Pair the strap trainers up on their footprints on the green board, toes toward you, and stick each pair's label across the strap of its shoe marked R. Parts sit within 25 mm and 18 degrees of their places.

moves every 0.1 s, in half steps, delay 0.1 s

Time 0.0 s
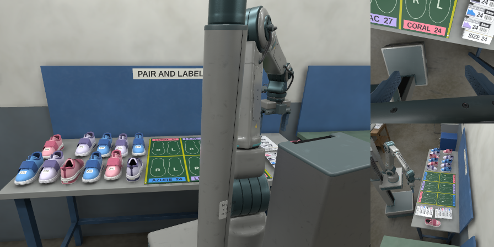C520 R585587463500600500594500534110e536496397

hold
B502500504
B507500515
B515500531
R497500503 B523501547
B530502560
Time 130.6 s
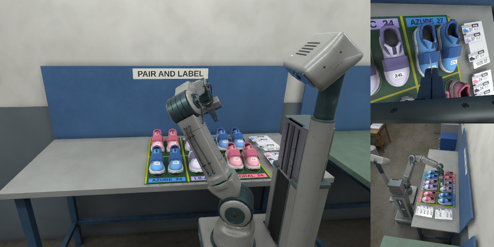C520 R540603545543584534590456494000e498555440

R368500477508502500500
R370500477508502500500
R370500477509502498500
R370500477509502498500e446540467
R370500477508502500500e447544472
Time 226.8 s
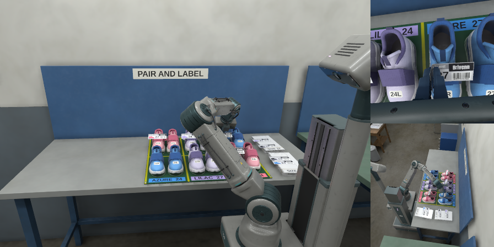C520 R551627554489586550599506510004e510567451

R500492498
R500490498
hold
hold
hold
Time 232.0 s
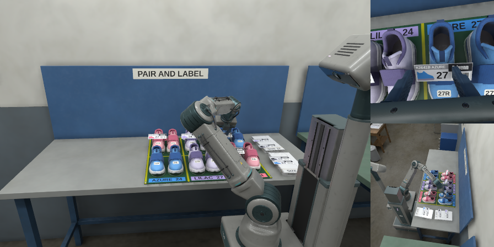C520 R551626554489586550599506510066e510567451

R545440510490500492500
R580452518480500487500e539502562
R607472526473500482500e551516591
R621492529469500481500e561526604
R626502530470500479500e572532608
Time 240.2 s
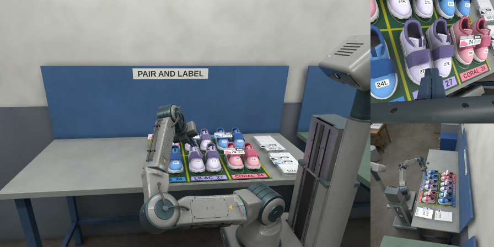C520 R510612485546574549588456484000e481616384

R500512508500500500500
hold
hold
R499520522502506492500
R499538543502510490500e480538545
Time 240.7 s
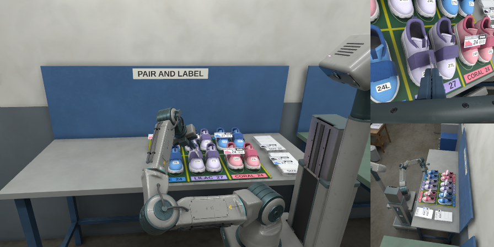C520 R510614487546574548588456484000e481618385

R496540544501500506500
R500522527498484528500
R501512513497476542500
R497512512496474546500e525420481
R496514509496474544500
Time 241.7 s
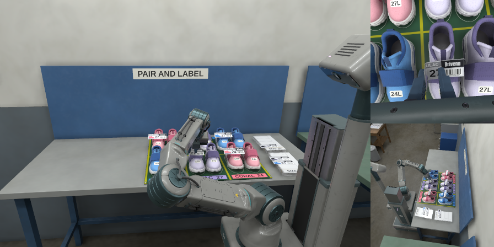C520 R509625497490586550599505511021e488595386

hold
hold
hold
hold
R492500500500500500479
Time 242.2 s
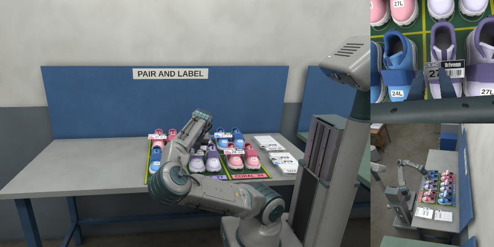C520 R509625497488586550599506512021e489593386

R486498499501502496500
R491490494502516474500
R501480488503530449500e459598499
R507476485505536440500e457608509
R509476486504534444500e465594521
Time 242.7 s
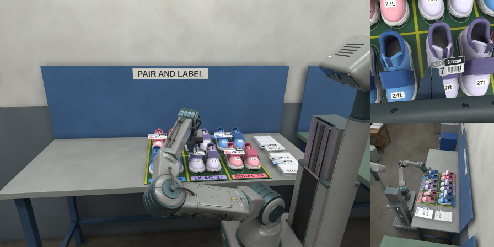C520 R508622496514585551599484499000e485603385

R512474482505530450500e473582521
R508478481504526454500e479574522
R507492489502516472500
R503510505500506492500
R501516513498492516500
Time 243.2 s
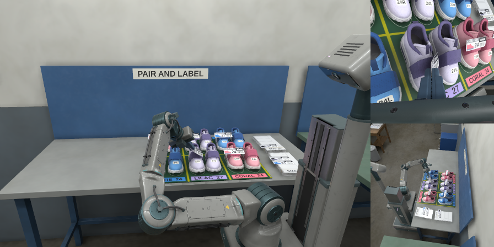C520 R510618492553571547584451478000e478623390

R499516514497480534500
R499512512496474544500e522426476
R499514512496472544500e527420481
R497514512497474542500e528424486
R496514509497476540500e531422490
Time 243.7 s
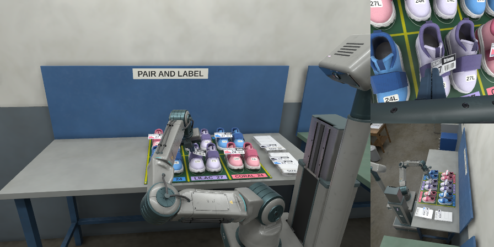C520 R509622496521583551598478496000e482610387

R496514509497478540500e530426496
R496512507498478536521
R499508504499486524500
hold
hold
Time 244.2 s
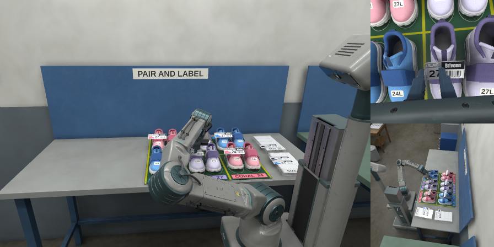C520 R509625497488586550599507512021e489593386

hold
hold
R492500500500500500479
R484498498499502496500
R491490494502516474500
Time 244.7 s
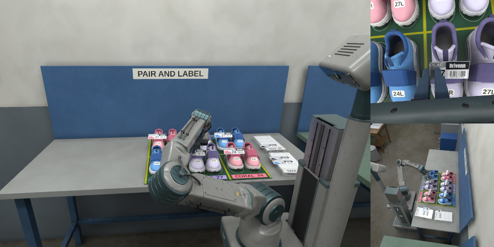C520 R508625497488586550599506512000e489593386

R503480488503530449500e459596501
R509476486505534440500e455612510
R511476486504532444500e463598520
R512474482505530450500e473582521
R509476479504528454500e479570520
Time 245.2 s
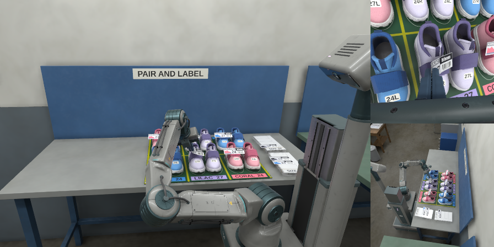C520 R509620494535579550593466488000e481613387

R507492489503518470500e486550515
R503510505500506492500
R501518513498490516500
R499516514497480534500
R499512512496474544500e524424477
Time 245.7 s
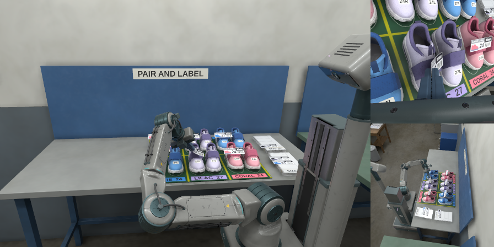C520 R510620494546574548588457482000e479621389

R499512514496472546500e527420481
R497514512497474542500
R496514509497476540500
R496514509498478538500
R496512507498478536521
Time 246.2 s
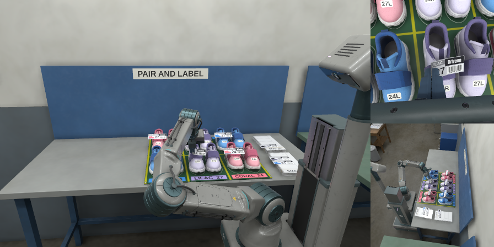C520 R509624497505586551600492504000e486602385

R499508504499486524500e520454504
Re505484503
hold
hold
hold
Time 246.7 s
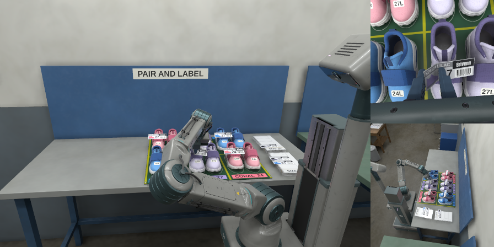C520 R509625497488586550599506512021e490592385

hold
hold
R498504502500500500486
R497508503
R497508503
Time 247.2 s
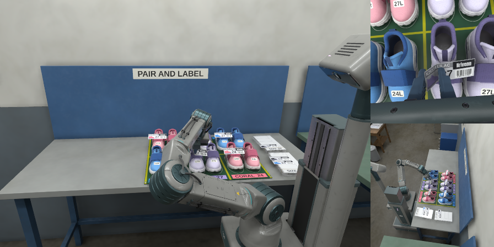C520 R509625498489586550599506512006e490592385

R500506502
hold
hold
hold
R500500500
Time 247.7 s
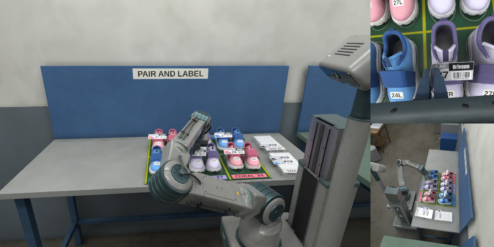C520 R508627498489586550599506512004e490592386

R500502500
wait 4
R500502502
hold
hold
hold
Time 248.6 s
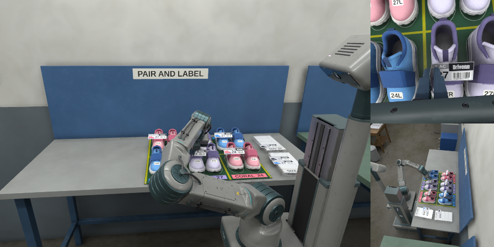C520 R508627498489586550599506512004e490592386

hold
R500504502
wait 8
R500504502
hold
hold
hold
hold
hold
R498498500
R498492498
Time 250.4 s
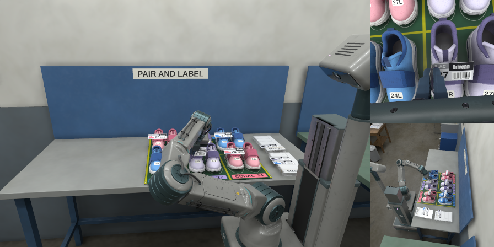C520 R508627498489586550599506512004e490592386

R500490498
hold
hold
hold
R500500500500500500526
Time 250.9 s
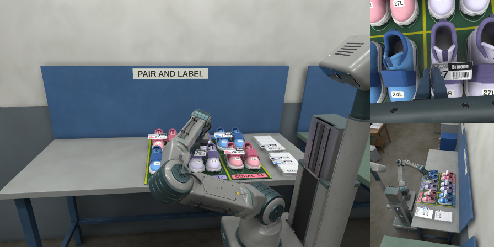C520 R508626498489586550599506512004e490592385

hold
hold
hold
R500500500500500500518
R498500502
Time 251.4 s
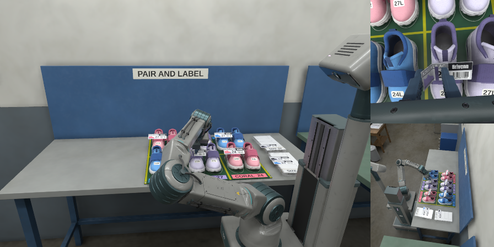C520 R508626498489586550599506512044e490592385

R496500501
R494500501
R492500498
R492500498
R494500499
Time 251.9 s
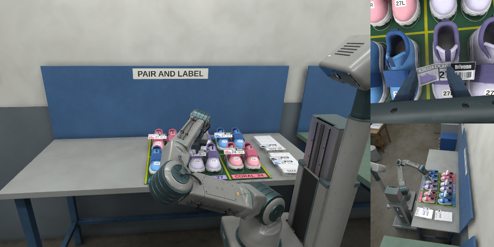C520 R507626498489586550599506512048e490592385

R494500501
R500500500500500500518
R510500500
R516500502
hold
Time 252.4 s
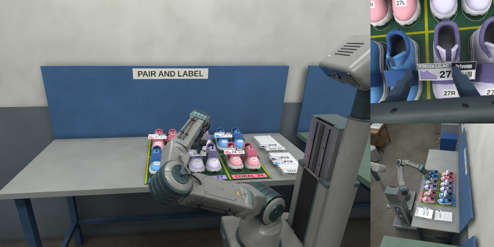C520 R507626498489586550599506512066e490592385

hold
hold
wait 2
R506474499e503494507
R518448500498500500500e507480516
R555440502493502496500
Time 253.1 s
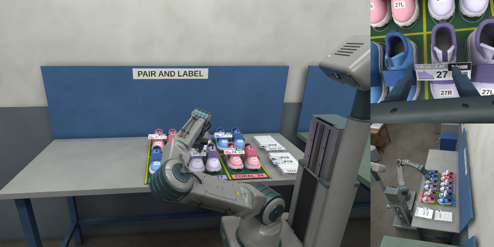C520 R509623498489586550599506512066e490591386

R591454506487504493500
R620474506481504492500e523434562
R634492505480506489500e525436571
R638502504480506489500e530438576
R638504504482506490500e536440580
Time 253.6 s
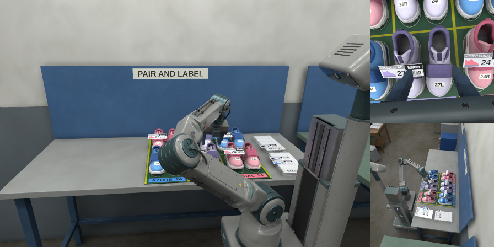C520 R535615499496592538600501508066e495577398

R638504506480506489500e541442583
R638502506480506487500e549444585
R640502507480506487500e555448584
R640500505480506487500e561452583
R638502504480506487500e568456583
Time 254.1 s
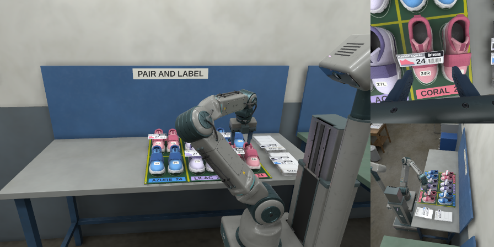C520 R570615500506597522600493504066e507562419

R638500504482506488500e572460580
R638500506483506486500e577464577
R636506508483506486500e582470574
R618532506484504488500e573480567
R593558504488504491500
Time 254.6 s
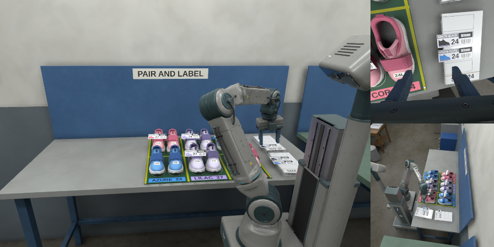C520 R604616501517598505599483501066e526552439

R552566503493502492500
R520558502
R500534502
R498514502
R498502502500500500500
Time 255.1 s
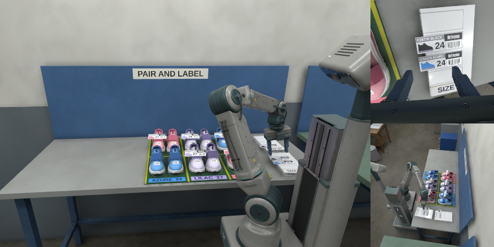C520 R614629502521598501598479500066e535551448

R498500500
hold
R504514499
R509542498500498500500
R513562497500496500500
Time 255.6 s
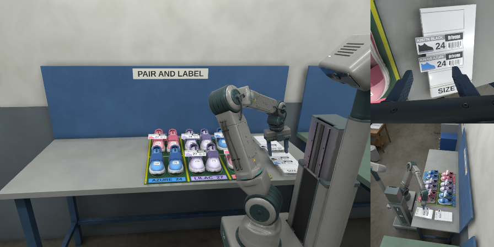C520 R614631502521598501598479501066e535551448

R513564499e517504526
R515546499
R516520502
R516494500
R512480501
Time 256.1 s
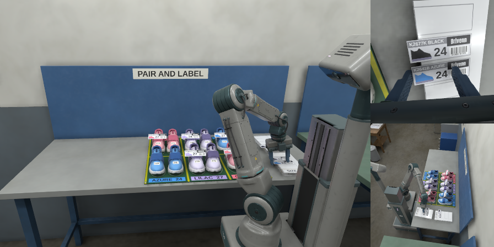C520 R618642501520598501598480502066e539551453

R512476501
R512476501
R516478500
R519482498
R516488500500500500468
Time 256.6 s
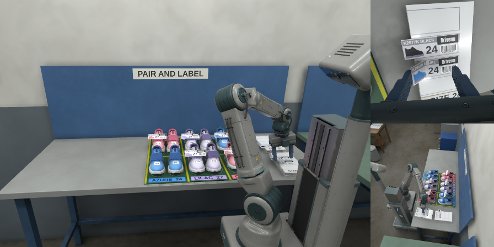C520 R621636501521598501598479502066e541550452

hold
hold
R500500500
R496506501500500502488
R485518501500500508500
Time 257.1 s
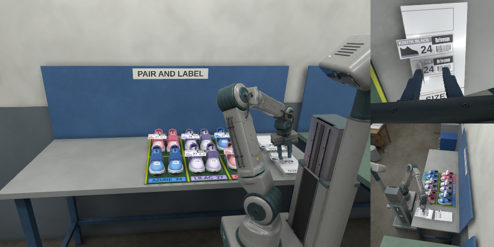C520 R623635501520598501598480502023e543550453

R480526500499500514500
R482528498500500516500
R488520499499500512500
hold
R500508500500500502497
